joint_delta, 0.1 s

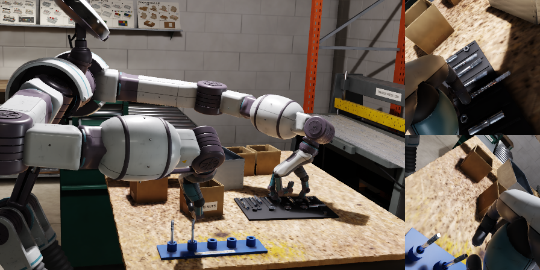R joints 80 89 -66 117 127 -69 -89, 487 -384 104, 15 11 -98, -24 97 7, 6, tips 24 39 133, 26 77 135, 9 54 93. L joints 105 10 -94 50 111 -100 -128, 806 7 29, 17 3 -99, 97 19 17, 41, tips 22 -16 146, 22 -100 148, 9 -55 92. Torso joints 499. Base. Camera 481 -1726 615, 1 98 -21, 100 0 4

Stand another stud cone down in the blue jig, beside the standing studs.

R501499501500500499502499t500500500i500500500m500500500 L501517500519499500501501t500500500i500500500m500500499 B500500500
